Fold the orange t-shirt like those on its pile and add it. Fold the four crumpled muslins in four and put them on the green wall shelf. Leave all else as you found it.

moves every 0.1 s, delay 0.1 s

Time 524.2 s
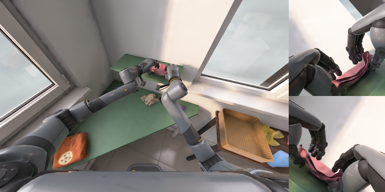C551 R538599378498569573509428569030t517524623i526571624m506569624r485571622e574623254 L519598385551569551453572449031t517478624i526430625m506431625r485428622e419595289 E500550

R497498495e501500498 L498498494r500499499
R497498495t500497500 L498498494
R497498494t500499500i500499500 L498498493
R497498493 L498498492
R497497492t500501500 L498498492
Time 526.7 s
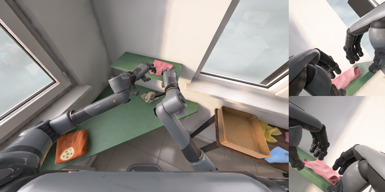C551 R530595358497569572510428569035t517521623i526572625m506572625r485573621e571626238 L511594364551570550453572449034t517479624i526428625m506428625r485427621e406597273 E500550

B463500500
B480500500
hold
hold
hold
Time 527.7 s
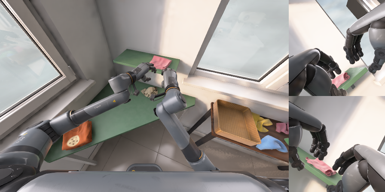C550 R530594358497568573510428568035t517521623i526572625m506572625r485573621e571626243 L511594365551569551453572449034t517479624i526428625m506428625r485427621e406597278 E500550

hold
hold
R500500498 L500500498
R500505499e500506500 L500505499e500506500
R500513500e500513500 L500513500e500513500
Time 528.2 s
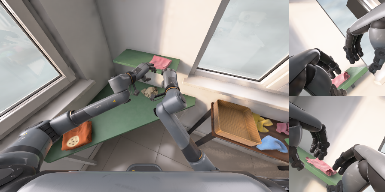C551 R530594358497568573510428568035t517521623i526572625m506572625r485573621e571626242 L511594365551569551453572449034t517479624i526428625m506428625r485427621e406598277 E500550

R500519501e500519500 L500519501e500519500
R500523501e500521499 L500523501e500522499
R500527500e500522496 L500527500e501525498
R500524499e500521498 L500524499e501523498
R500521499e500520499 L500520499e500521500
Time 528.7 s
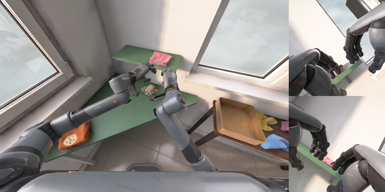C551 R530596358498569573510428569035t517521623i526572625m506572625r485573621e571627241 L511596365551569551453572449034t517479624i526428625m506428625r485427621e406599276 E500550

R500519500e500520500 L500519500e500520500
R500519500e500520501 L500520500e500520501
R500519500e500521501 L500520500e500520501
R500520500e500521500 L500520500e500520501
R500521500e500520500 L500520500e500520500
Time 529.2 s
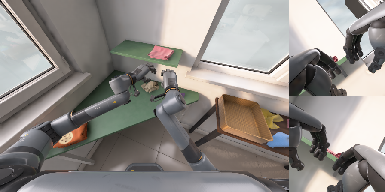C551 R530596358497569573510428568035t517521623i526572625m506572625r485573621e571627241 L511596365551569551453572449034t517479624i526428625m506428625r485427621e406599276 E500550

R500521500e500520500 L500520500e500520500
R500520500e500520500 L500519500e500520500
R500520500e500520500 L500520500e500520500
R500519500e500520500 L500520500e500520500
R500519499e500520501 L500520500e500520500
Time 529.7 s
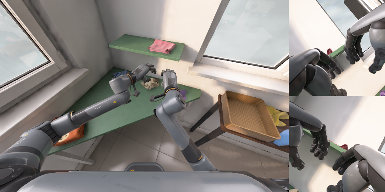C551 R530596358497569573510428568035t517521623i526572625m506572625r485573621e571627241 L511596365551569551453572449034t517479624i526428625m506428625r485427621e406599276 E500550

R500518499e500520501 L500518500e499519501
R500516500e500521503 L500516500e499518502
R500511500e500517504 L500511500e498513502
hold
hold
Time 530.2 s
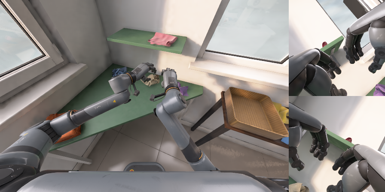C551 R530594358497569573510428569035t517521623i526572625m506572625r485573621e571626242 L511594365551569551453572449034t517479624i526428625m506428625r485427621e406597277 E500550

hold
L500501499
hold
R500501501t500502500i500499500m500499500r500498500 Li500501500r500501500
R501504503500499500500t500503500i500498500 L496500498498500499500
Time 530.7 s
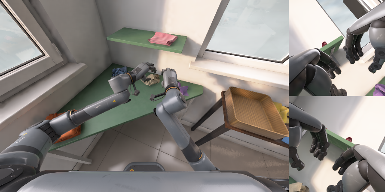C551 R530594358497569573510428568035t517521623i526572625m506572625r485573621e571626242 L511594365551569551453572449034t517479624i526428625m506428625r485427621e406597277 E500550

R502507505500497500500t500501500i500499500 L490500496495500499500
R504512509501494499500t500501500m500499500 L483499493492500498500
R505516513501492498500 L477499491490499496500
R505519516501491498500 L472500489488499495500
R506521517501490499500 L469500488487500495500
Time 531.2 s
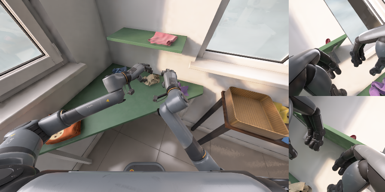C551 R531600363492568573502427569031t517523623i526571625m506571625r485571621e578624242 L503594361554573542457567440034t517479624i526429625m506428625r485428621e396590272 E500550

R506522517501490499500 L468499488486499494500
R506521518501490499500 L468500488486499494500
R504520517501490499500 L469500488487499494500
R504519516501491499500 L469500490487499494500
R504517516501493499500 L470501491488499493500
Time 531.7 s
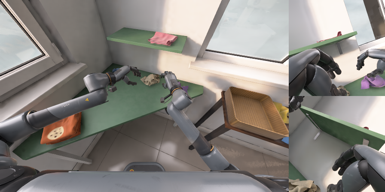C551 R533612372480567571488426566031t517523623i526571625m506571625r485571621e586621246 L487593353563574524465555424034t517479624i526429625m506428625r485428621e382573261 E500550

R503515515501494499500 L471500492489499494500
R501514514501494499500 L472501492489499494500
R500513514501494500500 L472502492489499493500
R500513513501494500500 L472503492490499493500
R501513513501494500500 L472503493490498493500
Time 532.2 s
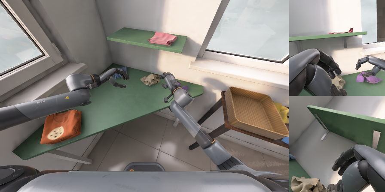C551 R534619381473566570479425563031t517523623i526571625m506571625r485571621e589618252 L472594348572569511473542413034t517479624i526429625m506428625r485428621e377551253 E500550

R501513513500495500500 L472504493490497492500
R501512513500495499500 L472506493491497491500
R500511513501495499500 L473508492491497490500
R500511513501495500500 L474509492491496490500
R499511512501496500500 L474509493491496489500
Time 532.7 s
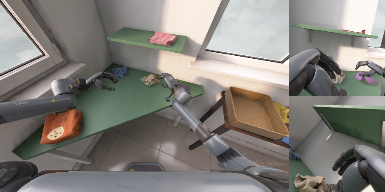C551 R534626388466566567472425559031t517523623i526571625m506571625r485571621e589616259 L457596344582557504484530406034t517479624i526429625m506428625r485428621e377541247 E500550

R500510512501496500500 L475510493492495488500
R500510511500496500500 L476511493492495488500
R500509511500496499500 L475512494492494488500
R499508511501497499500 L476511495493494488500
R499507511501497500500 L477512495493494487500
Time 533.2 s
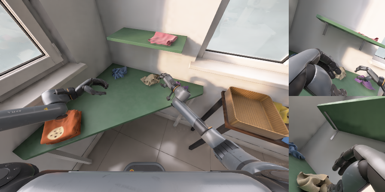C551 R534631394462565565467424556031t517523623i526571625m506571625r485571621e588613266 L444601341592538506499517402034t517479624i526429625m506428625r485428621e377540244 E500550

R499506510500497500500 L477514494493493486500
R500506509500498500500 L478514495494492486500
R500505507500498500500 L481512496495493488500
R499503506 L484511497495494489500
R499502505 L488508498496495491500
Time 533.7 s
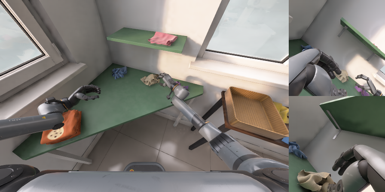C551 R533634399459565564465424554031t517523623i526571625m506571625r485571621e586611272 L432607338598516515515505401034t517479624i526429625m506428625r485428621e376544244 E500550

R499501504 L491506499497496494500
L496504499499498497500
hold
L500500500
hold
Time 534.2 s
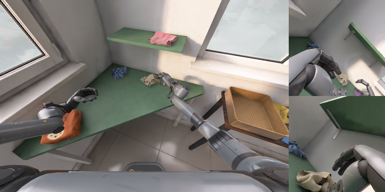C551 R533635400459565564465424554031t517523623i526571625m506571625r485571621e585611273 L429609338598509520520500402034t517479624i526429625m506428625r485428621e376545244 E500550

R499501500
R498502502501499500500
R496503504
R494504507
R492505510500500501500
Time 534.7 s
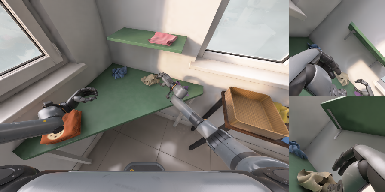C551 R531636402458564564464423553031t517523623i526571625m506571625r485571621e582611275 L429609338598509519520500402034t517479624i526429625m506428625r485428621e376545244 E500550

R490506512
R489507514
R488505515
R488504516
R489502516
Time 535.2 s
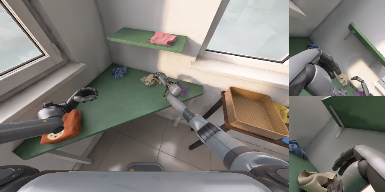C551 R525639409457564564465423553031t517523623i526571625m506571625r485571621e572608283 L429609338598509519520500402034t517479624i526429625m506428625r485428621e376545244 E500550

R489501516
R490501515
R491500514
R494500511
R496500508
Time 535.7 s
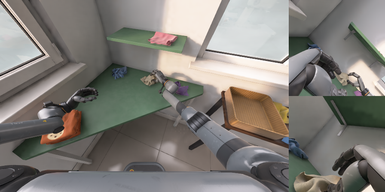C551 R520639417457564564465423553031t517523623i526571625m506571625r485571621e562601292 L429609338598509519520500402034t517479624i526429625m506428625r485428621e376545244 E500550

R498500504
hold
R500500500
hold
Rt500501500i500497500m500497500r500498500
R500500501t500504500i499495500m500495500r500495500
R500501501i499495500m500495500
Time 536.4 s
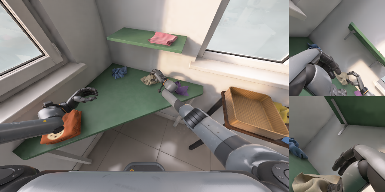C551 R519640418457564564465423553029t517523623i526569625m506569625r485570621e559599294 L429609338598509519520500402034t517479624i526429625m506428625r485428621e376545244 E500550

R500501501t500504500i499494500m500495500r500495500
R500501501500500499500t500504500i499494500m500495500r500495500
Ri499494500m500494500r500495500
R501501500t500504500i499494500m500494500r500495500
Rt500504500i499494500m500494500r500495500
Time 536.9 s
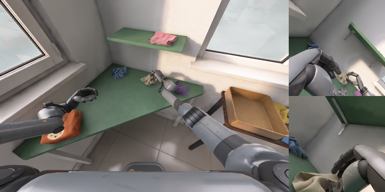C551 R519640419458564564464423553015t517529623i525560625m506561625r486562621e558598295 L429609338598509519520500402034t517479624i526429625m506428625r485428621e376545244 E500550

R501500499t499504500i499494500m500494500r500495500
Rt499504500i499493499m500494499r500495500
R502500498t500504500i499493499m500494499r500495500
R502500498t500505500i499494499m500494500r500495500
R502501498t500505500r500495500
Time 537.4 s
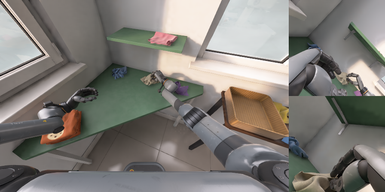C551 R520640418458564564464424554000t517535624i524551625m506552624r487554621e560600294 L429609338598509519519500402034t517479624i526429625m506428625r485428621e376545244 E500550

Rt500506500m500496500r500495500
R500500499t500507499r500495500
Rt501506498i500497499
Rt502517494i499490496m500493497
Rt504527489i499484493m500490495
